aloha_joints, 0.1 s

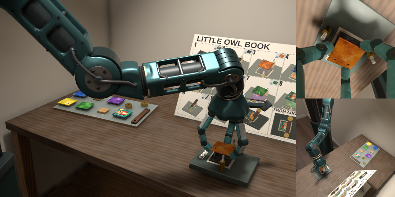R joints 77 33 66 32 -75 126, 248 -494 907, 0 1 -100, -91 42 1, 54, tips 0 -32 151, 32 18 152, -32 18 152. Torso joints 767. Base. Camera -461 -374 1330, 92 10 -39, 12 -99 2
[1.348, 0.569, 1.157, 0.553, -1.304, 2.200, 0.36, 0.000, -0.032, 0.151, 0.032, 0.018, 0.152, -0.032, 0.018, 0.152, 0.767, 0.000, 0.000, 0.000]

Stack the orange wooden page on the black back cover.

[1.349, 0.569, 1.149, 0.554, -1.298, 2.195, 0.26, 0.000, -0.030, 0.151, 0.025, 0.016, 0.150, -0.025, 0.016, 0.150, 0.767, 0.000, 0.000, 0.000]
